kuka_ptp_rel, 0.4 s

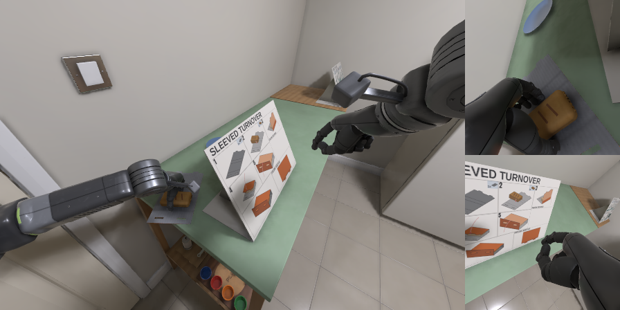R joints 121 56 -73 122 -94 98 -115, 431 -208 1068, 0 0 -100, 100 0 0, 0, tips 33 78 94, 29 110 121, 5 40 64, -10 38 59, -22 38 55. L joints 84 48 -80 112 45 -79 58, 545 197 822, 1 14 -99, -100 8 0, 71, tips 15 -4 124, 21 -90 126, 4 -90 126, -13 -90 122, -28 -91 109. Torso joints 190. Base. Camera 163 0 1288, 80 0 -59, 0 -100 0

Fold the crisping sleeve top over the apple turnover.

L: PTP_REL {A1 2.92, A2 -0.52, A3 1.87, A4 -2.20, A5 4.19, A6 -1.15, A7 -2.60}
L: GRIP(71.5)
